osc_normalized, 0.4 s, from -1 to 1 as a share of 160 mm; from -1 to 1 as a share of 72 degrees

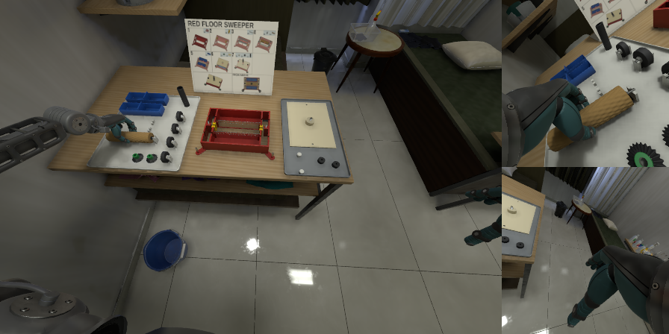R 450 -410 1077, -1 0 -100, 96 -29 -1, 96, tips 15 -12 123, 21 106 124, 4 106 125, -13 107 122. L 494 659 880, 0 0 -100, -97 -26 0, 39, tips 15 -20 124, 24 -74 125, 6 -74 125, -10 -40 61. Base. Head 19 61. Camera 222 21 1444, 45 15 -88, 32 -95 0

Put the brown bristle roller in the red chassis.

[0.000, 0.000, 0.000, 0.000, 0.000, 0.000, -1.00, 0.000, 0.000, 0.000, 0.000, 0.000, 0.000, 0.000, 0.000, 0.000, 0.000, 0.000, 0.000, -0.001, 0.000, 0.063, 0.000, 0.000, 0.000, 0.50, -0.006, 0.022, 0.009, -0.002, -0.018, 0.001, 0.005, -0.018, 0.002, 0.000, -0.007, -0.021, 0.000, 0.000, 0.000, 0.000, 0.000]
